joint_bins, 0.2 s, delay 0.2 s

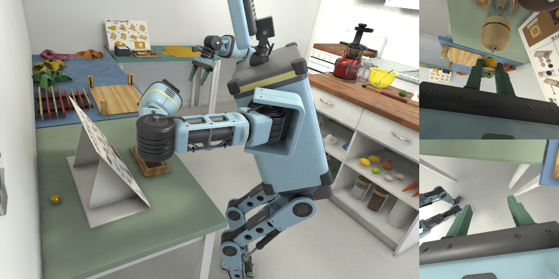R joints 142 87 -98 127 -69 75 -19, 404 -324 241, 25 42 -87, 86 -51 0, 66. L joints 116 41 -89 123 -125 59 52, 524 51 194, 56 -46 -69, 64 77 0, 23. Torso joints 403. Base. Camera 129 1024 678, 11 -87 -49, -98 -18 11

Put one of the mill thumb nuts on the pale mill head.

128 128 128 128 128 128 128 153 126 128 127 127 126 127 128 0 128 128 128 128
